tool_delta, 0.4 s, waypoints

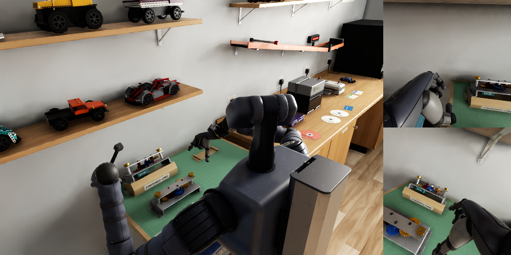R 13 684 1073, -30 94 -18, -70 -9 71, 71, tips 15 -12 123, 15 104 124, 6 44 74, -10 40 66, -21 39 60. L -326 657 857, 24 79 56, 92 0 -39, 22, tips 16 -21 106, 17 -72 108, 6 -43 74, -10 -41 66, -21 -39 59. Base. Camera 848, -1 45 89, 100 3 0

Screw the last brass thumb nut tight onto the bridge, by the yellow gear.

R479508471491517530500t500500500i500501500m500500500r500500500l500500500 L500500500500500500501t500500500i500500500m500500500r500500499l500500500 B500500500
